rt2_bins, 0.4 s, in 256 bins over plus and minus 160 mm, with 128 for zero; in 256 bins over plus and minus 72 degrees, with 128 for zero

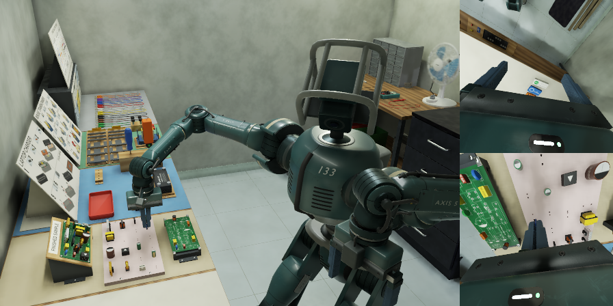R 458 -395 62, 1 0 -100, 96 -29 1, 3. L 350 366 317, 0 0 -100, 0 100 0, 110. Base. Camera 869 710 865, -51 -75 -43, -83 56 0

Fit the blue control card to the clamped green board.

0 71 157 125 128 128 128 255 128 128 128 128 128 128 0 128 128 128
